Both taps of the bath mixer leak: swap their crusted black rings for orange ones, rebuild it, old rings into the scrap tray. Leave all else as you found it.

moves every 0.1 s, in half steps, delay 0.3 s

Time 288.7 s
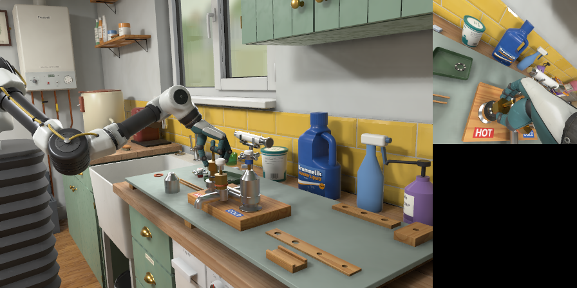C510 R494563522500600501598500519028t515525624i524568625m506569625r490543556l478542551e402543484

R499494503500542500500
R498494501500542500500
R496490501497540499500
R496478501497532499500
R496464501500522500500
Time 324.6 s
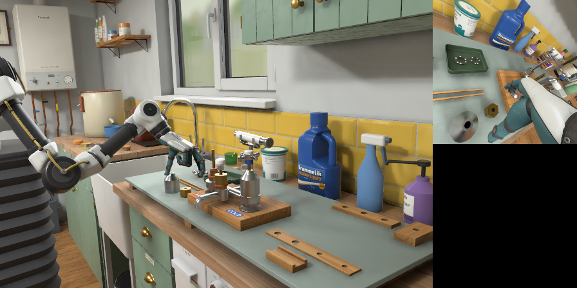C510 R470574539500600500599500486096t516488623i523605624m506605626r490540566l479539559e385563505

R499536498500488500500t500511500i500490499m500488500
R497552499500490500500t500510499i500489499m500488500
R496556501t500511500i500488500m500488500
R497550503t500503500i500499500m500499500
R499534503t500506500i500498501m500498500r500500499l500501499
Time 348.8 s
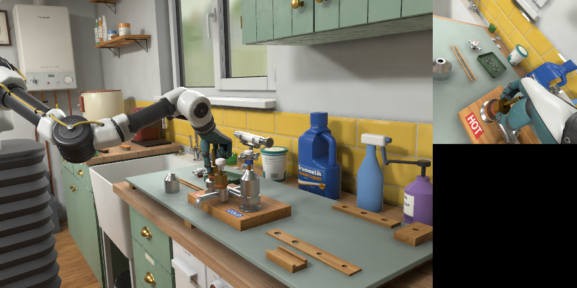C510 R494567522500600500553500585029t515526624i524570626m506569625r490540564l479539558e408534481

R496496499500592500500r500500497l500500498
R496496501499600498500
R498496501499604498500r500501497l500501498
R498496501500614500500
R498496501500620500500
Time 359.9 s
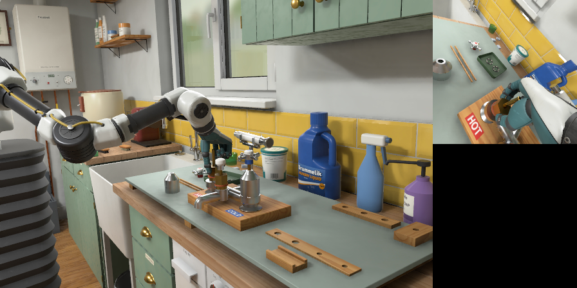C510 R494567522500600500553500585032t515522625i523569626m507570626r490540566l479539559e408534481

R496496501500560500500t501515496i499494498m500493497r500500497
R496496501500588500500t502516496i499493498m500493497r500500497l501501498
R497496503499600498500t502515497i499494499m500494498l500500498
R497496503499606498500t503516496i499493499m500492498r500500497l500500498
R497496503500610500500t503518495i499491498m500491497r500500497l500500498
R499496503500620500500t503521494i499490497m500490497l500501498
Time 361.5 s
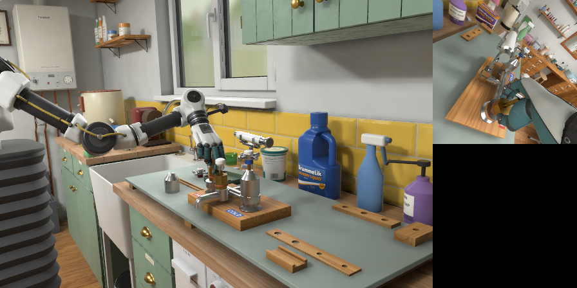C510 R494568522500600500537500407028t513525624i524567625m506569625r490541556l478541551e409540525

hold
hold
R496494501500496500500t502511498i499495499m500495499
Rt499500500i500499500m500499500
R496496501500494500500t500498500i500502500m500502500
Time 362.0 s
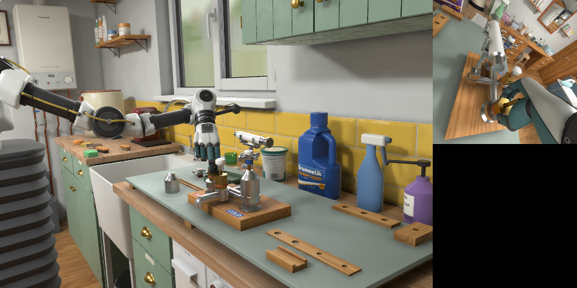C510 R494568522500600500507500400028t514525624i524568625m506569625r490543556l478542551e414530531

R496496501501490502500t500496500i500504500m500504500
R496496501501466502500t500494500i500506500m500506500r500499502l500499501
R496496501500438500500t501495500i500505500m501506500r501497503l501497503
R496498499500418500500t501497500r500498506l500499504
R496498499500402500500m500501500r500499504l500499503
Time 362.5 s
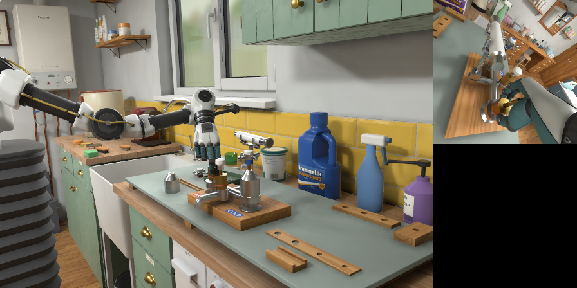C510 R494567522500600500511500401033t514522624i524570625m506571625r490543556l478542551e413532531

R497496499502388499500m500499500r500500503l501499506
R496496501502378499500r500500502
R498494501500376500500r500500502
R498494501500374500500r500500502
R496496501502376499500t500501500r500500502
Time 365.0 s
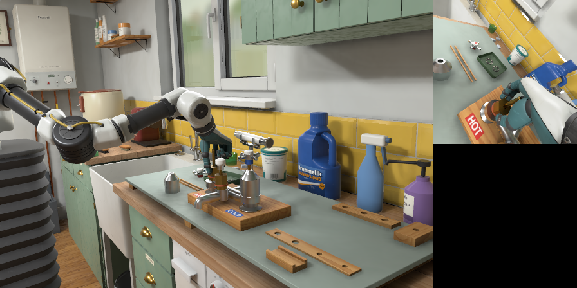C510 R494568523500600500553500585032t515523625i524570626m506569626r490540566l479539559e408534481

R498496501500538500500t502524493i498488497m499489497r500500497l501501497
R498494501500572500500i499488497
R498494501499594498500r500500497l500500498
R498496501499602498500m500490496r500501497l500500498
R499496503500608500500
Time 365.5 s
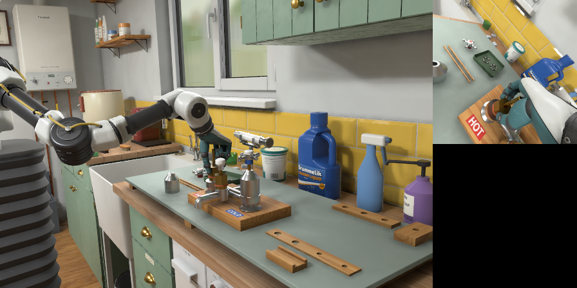C510 R494568522499600500565500576028t515525624i523569625m506568625r490540561l479540555e406535480

R498496501500614500500
R498496501500622500500r500501498l500501499
R498496501498626501500
R498496501498628501500
R496496501498626501500r499501499l500501499
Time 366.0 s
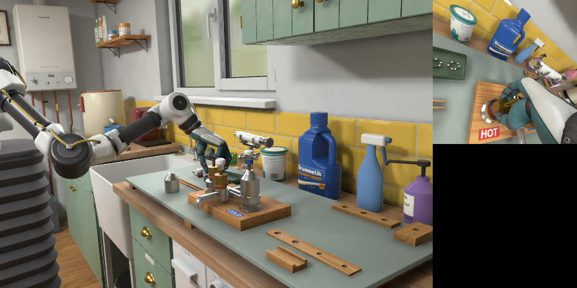C510 R494568522500600501600500500028t515526624i524569625m506568625r490541558l479540553e401546487

R496494501498624501500
R496494501498608501500
R496494499498594501500
R496494499498580501500
R494494500500554500500
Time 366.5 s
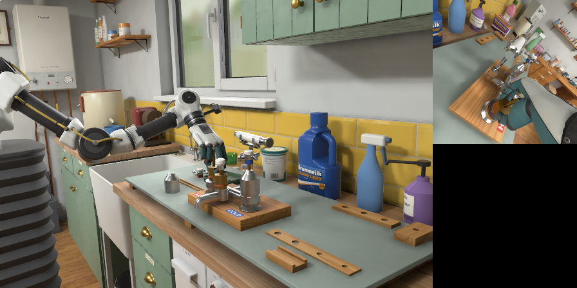C510 R495568523500600501552500415028t514526624i524569625m506569625r490542556l478541551e406545519

R494494502500524500500
hold
hold
hold
R494494502500498500500t502513497i499493498m500494498
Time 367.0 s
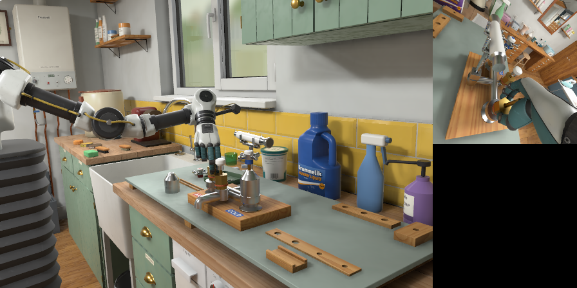C510 R495568522500600500508500400028t514526624i524570625m506569625r490542556l478541551e413531531

R496494499500496500500t500501500i500499500m500499500
R496496499500494500500t500498500i500502500m500502500
R496496499500490500500t499496500i500503500m500504500
R496496499500466500500t500493500i500506500m500506500r500499502l500499501
R496496499501440502500i499505500m500505500r500499504l500499503
R496498499500418500500t501496500i499502500m500502500
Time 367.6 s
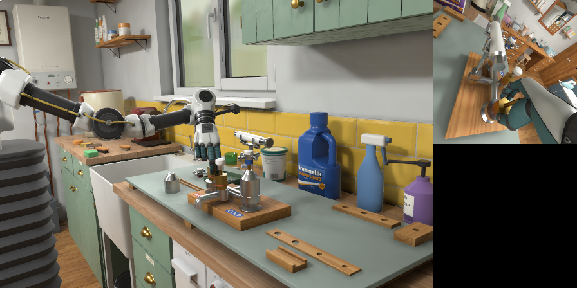C510 R495568522500600500510500400031t514524625i525571626m506570626r490542556l478541551e413531531

R497496499500402500500t501499500r500499506l501499506
R497496499500386500500i500499500
R497496499500378500500r500500504l501499504
R496496501502376499500i500499500r500500502
R496496501502374499500r500500502l500500501
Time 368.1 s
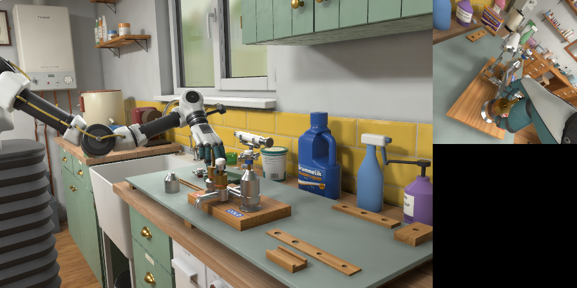C510 R494568523500600500556500417043t515518625i524576626m506576625r490541561l478540555e406544520

R496494501502376499500l500500501
R496494501502382499500
R499494503502386499500
R499496503503392501500
R500496500503400501500
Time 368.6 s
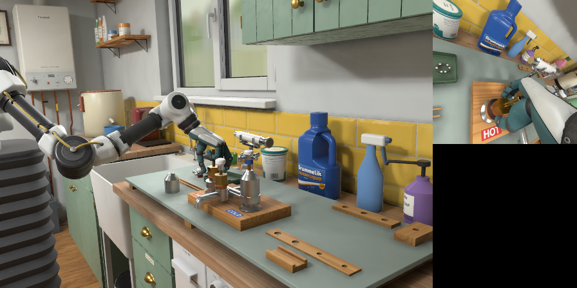C510 R494568522500600499600500504043t515518625i524575626m506576625r490540565l478539559e401547490

R500494500503412501500
R500494500502442499500
hold
hold
hold
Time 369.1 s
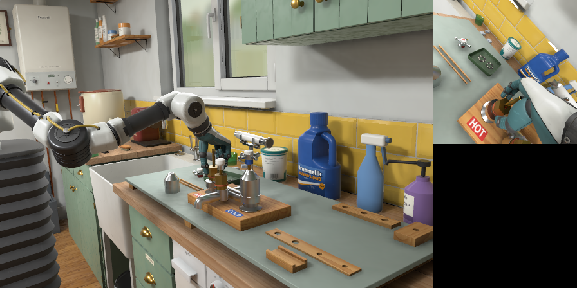C510 R494568522500600499562501578043t515518625i524575626m506576625r490540566l478539560e406535480

hold
Rt500502500i500498500m500498500
Rt500506500i500494500m500495500
Rm500495500
Rt500502500i500494500m500495500
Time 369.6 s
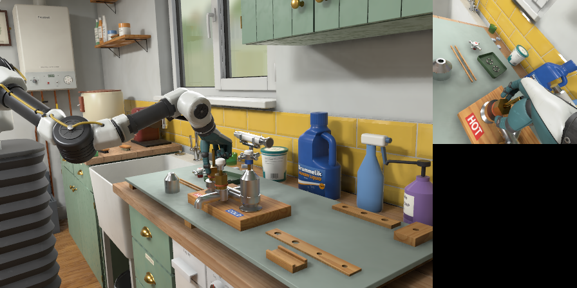C510 R494568523500600500553500585043t515518625i524575626m506576625r490540566l478539560e408534481

R496496501t500499500i500495500m500495500
Rt500507499i500497499m500498499
Rt501516497i499494498m500495498r500500498l501500498
Rt502523494i499491497m500493497r500500497
Rm500492497l501500497
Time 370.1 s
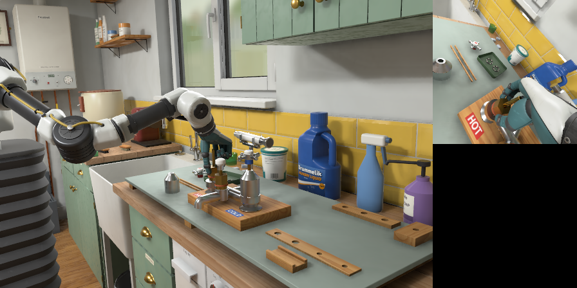C510 R494568522500600500553500585033t515520625i524568626m506568626r490540566l478539560e408534481

R498496501500522500500t501523493i498490497m500491496r500500497
R499496503500556500500r500500497l501500497
R499496503500586500500m499491497
R498496501499600498500t502525493i498489497m499490497r500500497l500500498
R498496501499604498500t503527491i498487496m499488496l500500498
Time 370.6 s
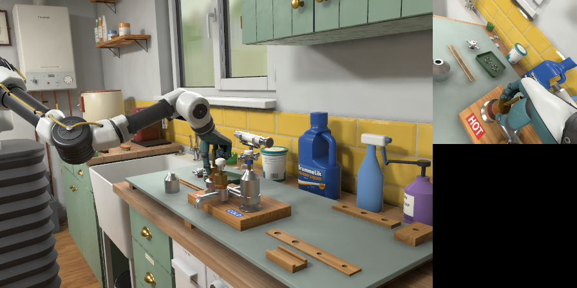C510 R494568522499600500560500580029t515524624i524567625m507568624r490540562l479539556e407535480

R498496501499610498500r500501497l500501498
R500496500500620500500t502522493i499489497m500490496l500501498
R500494500500626500500t502519495i499490498m500491497r500501498
R498496501498628501500t502523493i499489497m500490496r500501499l500501499
R498496501498628501500t503526492i498488497m500489496l500501499
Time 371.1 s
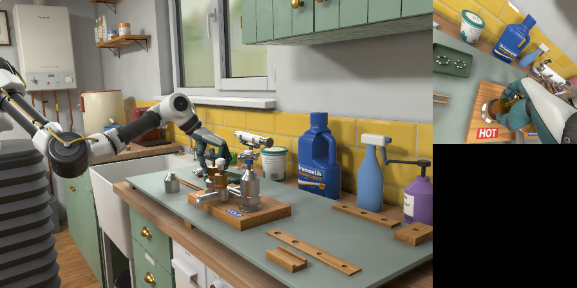C510 R494568523500600501599500510028t515525624i523567625m506568625r490540558l479540553e401545484

R497496499498628501500t503527491i498488496r500501499
R496494499496608501500m500488496r499501499l500501499
R496494499496576501500i498488496r499501499
R496494499498552501500t503518495i498492498m499492497r499501499
R496494499500542500500
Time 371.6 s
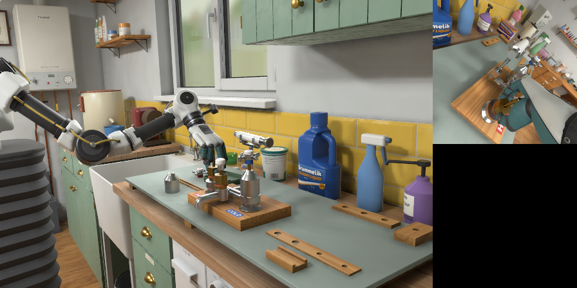C510 R495568523500600501559501419028t514524624i524567625m506568625r490542556l478541551e405547516

R496494499500542500500r500501500
R496494499500542500500
R496494499500532500500
R494494500500518500500
hold
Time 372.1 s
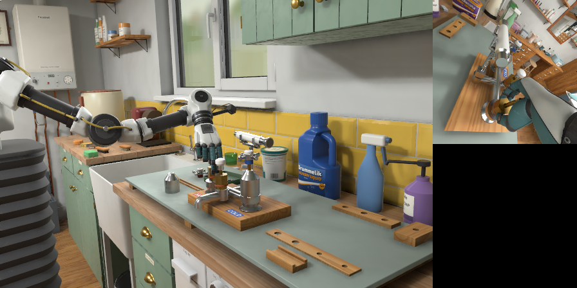C510 R495568523500600500519500402029t515524624i524567625m506568625r490543556l478542551e411536529

hold
Rt501520495i499490497m500491497
R496494499500496500500t501510498i499495499m500496499
Rt500499500i500501500m500501500
R496496499500494500500t500498500i500503500m500502500
R496496499500490500500t500496500i500504500m500504500
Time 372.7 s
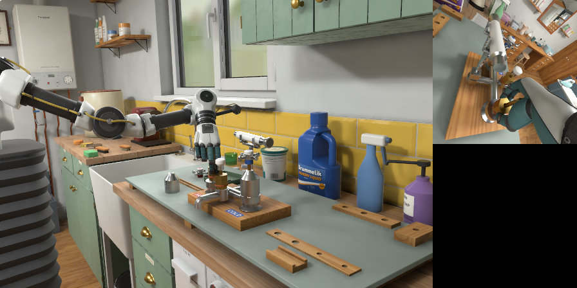C510 R495568523500600500507500400028t516524624i524567625m506568625r490543556l478542551e413530531

R496496499500466500500t499495500i500506500m500506500r500498502l500499502
R496496499500438500500m500504500r500499504l500499503
R496498499502418499500t499498500r500497504l501498506
R498496501502402499500m501501500r500499506l501499503
R497496499500388500500r500499503
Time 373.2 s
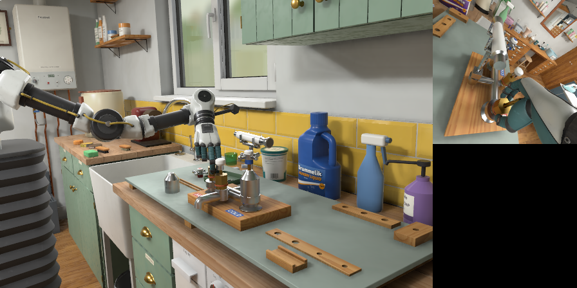C510 R494568523500600500517500401038t516520624i524572625m506573625r490543556l478542551e412533530

R498496501500378500500r500500502l500500502
R496496501500374500500r500500502
R496494501502374499500
R496496501502376499500r500500502l501500502
R496496501502380499500r500500502
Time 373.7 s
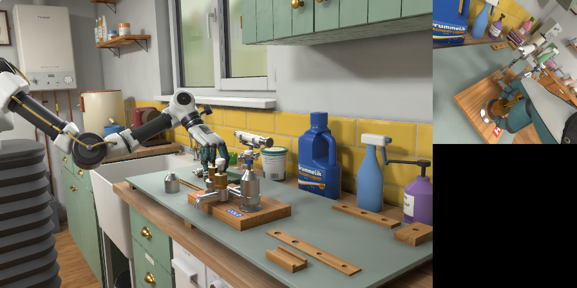C510 R494568522499600500584500446043t515518624i524575625m507575625r490540562l478540556e403549509

R498496501502388499500
R498494501502394499500l500499501
R500494500503400501500
R500494500503412501500
R500496500503442501500
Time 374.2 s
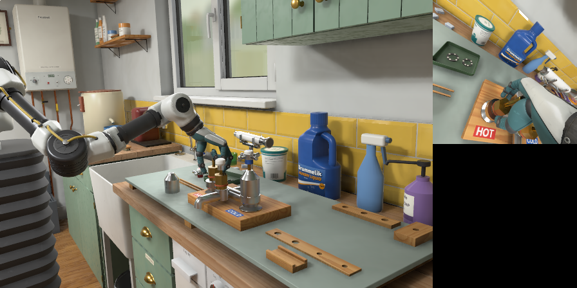C510 R494568522500600499591501541043t515518624i524575625m507575625r490540566l479540559e402542481

R498496501
R496496501
hold
hold
hold
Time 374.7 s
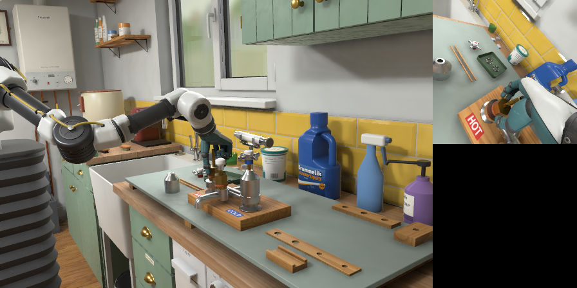C510 R494568523500600500553500585043t515518624i524575625m507575625r490540566l478539560e408534481

Rt500507500i500495500m500493500
Rt500510500m500490500
Rt500505500i500495500m500495500
Rt500499500i500495500m500501500
Ri500495500
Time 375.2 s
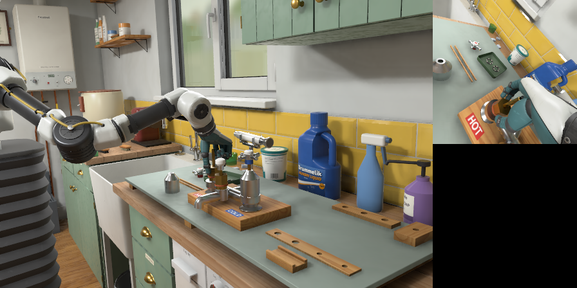C510 R494568522500600500553500585036t515521624i524573625m507572625r490540566l478539560e408534481

Rt501512498i499496499m499493498r500500499l501500499
Rt502522494i498492497m499488496r500500497l501500497
Rt501517496i499494498m500491497
R496496501499504498500t502518495i499493498m500491497r500500497l501500497
R496496501499520498500t502519495i499492498m500490497r500500497l501501497
R496496501500536500500
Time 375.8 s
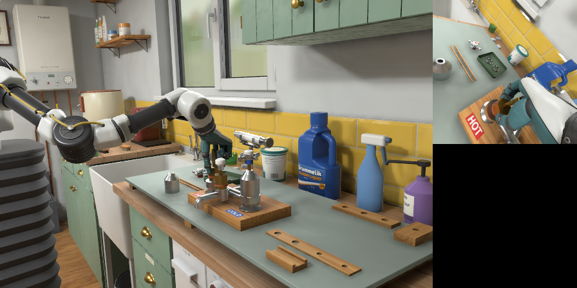C510 R494568522499600500553500585030t515524624i524567625m506569625r490540565l479539558e408534481

R498496501502548499500t502520495r500500497l500500498
R498496501500550500500m500489497r500501497l500500498
R496496501500550500500t502521494i499491498l500500498
R496496501500550500500m500488496r500501498l500501498
R498496501500552500500t503522494r500501498
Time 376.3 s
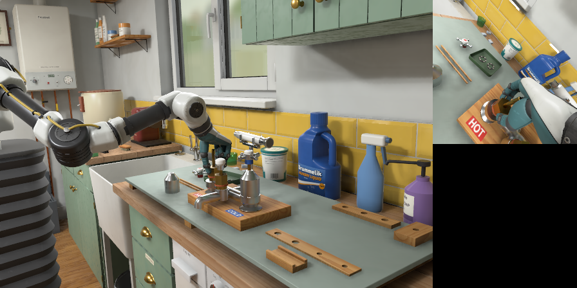C510 R494568522500600500569500573029t514524624i524567625m506569625r490540560l479540554e405536479

R499496503500550500500l500501499
R499496503500552500500t505523493i498490497r499501499l500501499
R498496501500548500500t506526492i498489497m499487495r499501499
R498496501500538500500t507527491m499486494
R498496501498526501500t508527491r500501499
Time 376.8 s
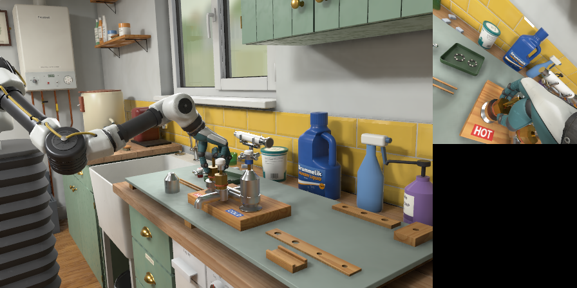C510 R494568522500600500592500539028t512525624i524567625m507569625r490541557l478541552e402542480

R498496501497518499500i497489496m499487495
R498496501500494500500
Rt510527491r500501500
hold
hold
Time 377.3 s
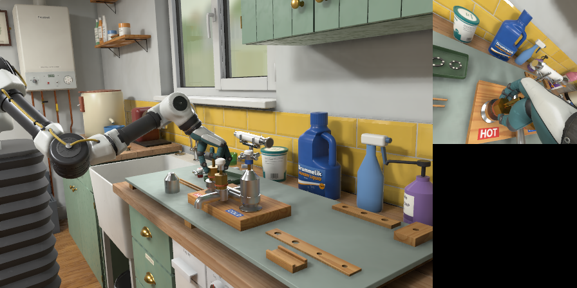C510 R494568522500600500599500511027t511526624i525566625m506568625r490542556l478541551e401546487

hold
Rt505515496i499493498m500493497
R498496501500500500500t500501500i500499500m500499500
Rt500498500i500502500m500502500
Rt500497500i500504500m500504500
Rt501491500i500510500m500509500r500499502l500499501
Rt503480499i500519500m500518500r500498503l500499503
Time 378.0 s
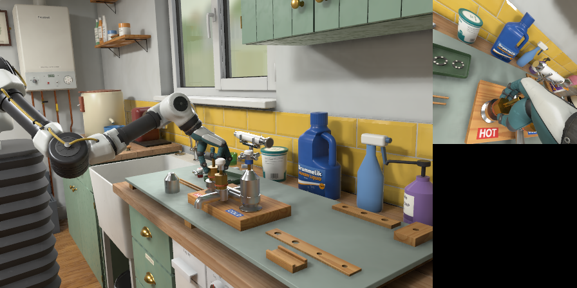C510 R494568522500600501599500517028t512525624i525567625m505568625r490543556l478541551e401545485

R497496503500504500500t502484500i499515500m501515500r500498507
R496494501500510500500t502491500i499509500m501509500r500500505l501499505
R496490501499520498500r500499503
R496486501499526498500r500500502l500500503
R497482503500534500500r500500502l500500502
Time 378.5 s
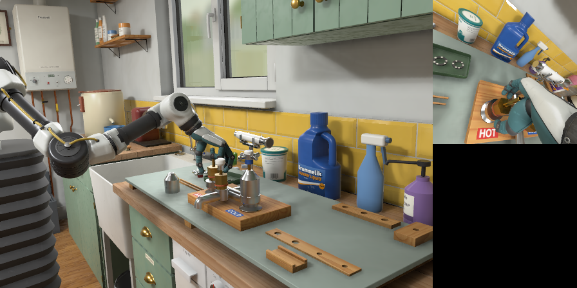C510 R494568522500600501599500516063t514507624i524585625m505585625r490541560l478540553e401545485

R499480503500540500500r500500502l500499502
R499480503498542501500r500500502l501499502
R498482501498542501500
R496480501498542501500r500499501
R496478499500538500500
